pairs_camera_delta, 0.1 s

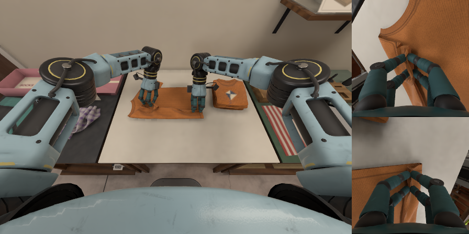R 107 -40 598, 2 85 53, 4 53 -85, 0, tips 19 -8 131, 19 7 132, -19 5 132, -19 -9 131. L -143 -76 614, -19 80 56, 40 -46 79, 0, tips 20 1 130, 19 -14 130, -19 -5 132, -19 10 131. Base. Head 0 57. Camera 514, 0 -54 -84

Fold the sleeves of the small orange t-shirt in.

R: position x=+0 y=+0 z=+0 thumb thumb_x=+0 thumb_y=+33 thumb_z=-23 index index_x=+0 index_y=-47 index_z=-43 middle middle_x=+0 middle_y=-44 middle_z=-43 ring ring_x=+0 ring_y=+44 ring_z=-40 | L: position x=-1 y=-1 z=-6 rotation rx=+0.9 ry=-0.4 rz=-1.6 thumb thumb_x=-1 thumb_y=-29 thumb_z=-23 index index_x=+0 index_y=+44 index_z=-35 middle middle_x=+0 middle_y=+44 middle_z=-43 ring ring_x=+0 ring_y=-45 ring_z=-39 | base forward=+0 left=+0 turn_left=+0.0
